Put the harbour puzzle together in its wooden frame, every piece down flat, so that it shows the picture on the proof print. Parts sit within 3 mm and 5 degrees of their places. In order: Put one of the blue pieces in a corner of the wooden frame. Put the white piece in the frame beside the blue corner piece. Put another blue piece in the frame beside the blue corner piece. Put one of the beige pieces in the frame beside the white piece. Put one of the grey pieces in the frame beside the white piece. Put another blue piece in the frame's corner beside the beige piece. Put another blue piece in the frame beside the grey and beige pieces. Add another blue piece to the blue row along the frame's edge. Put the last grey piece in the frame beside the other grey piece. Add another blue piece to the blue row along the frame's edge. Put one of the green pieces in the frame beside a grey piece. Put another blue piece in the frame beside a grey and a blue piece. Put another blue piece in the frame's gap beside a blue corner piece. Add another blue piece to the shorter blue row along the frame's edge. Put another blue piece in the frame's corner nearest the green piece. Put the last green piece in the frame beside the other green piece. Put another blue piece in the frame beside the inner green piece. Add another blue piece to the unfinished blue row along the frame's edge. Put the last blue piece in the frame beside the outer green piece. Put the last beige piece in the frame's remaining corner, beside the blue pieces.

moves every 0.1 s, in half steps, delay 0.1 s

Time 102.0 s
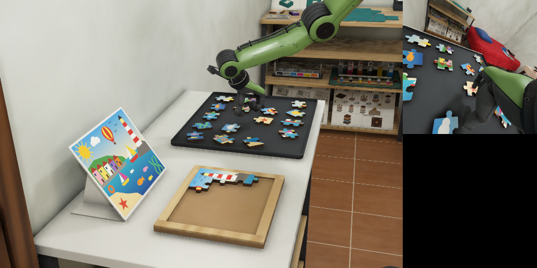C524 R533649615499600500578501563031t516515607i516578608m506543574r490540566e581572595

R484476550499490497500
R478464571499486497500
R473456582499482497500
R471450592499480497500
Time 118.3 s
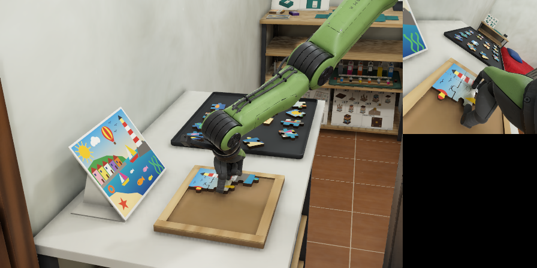C524 R509654509496600500529501596028t516519606i515580611m506544563r490543556e560584525

R477476510497488503500t500498501i501498497m500499504r500499503
R455480525494474504500t500497501m500499507r500498506
R444490538493462506500m500499507r500498508
R441496543493454506500m500500506
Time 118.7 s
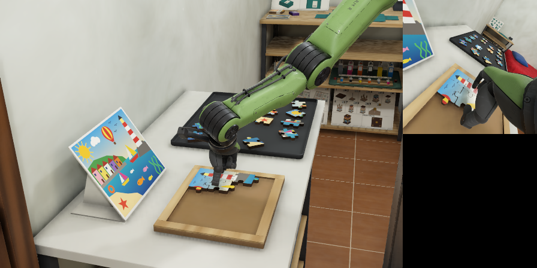C524 R502649512494600497516504599029t516517607i516579608m506543568r490541560e559585532

R447500545498448504500m500500504r500500504
R456500545502444501500m500500503
R465500544506444500500r500500502
R473500541509444499500
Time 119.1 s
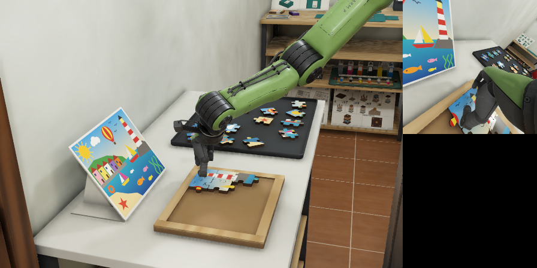C524 R491649522495600494476505597030t516516607i516579608m506543573r490541565e558587546

R479500537512448498500
R483500532512454498500
R488502523509464499500
R493502517507474499500
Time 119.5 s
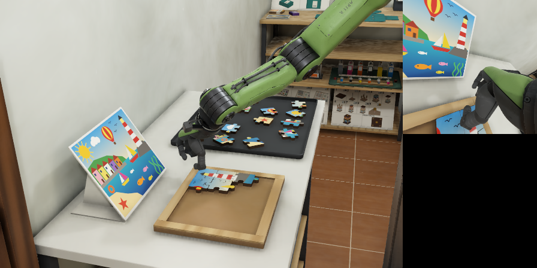C524 R487649530498600501442498581030t516516607i516579608m506543574r490540566e559588557

R496502509504486500500
R498500504502494501500
hold
hold
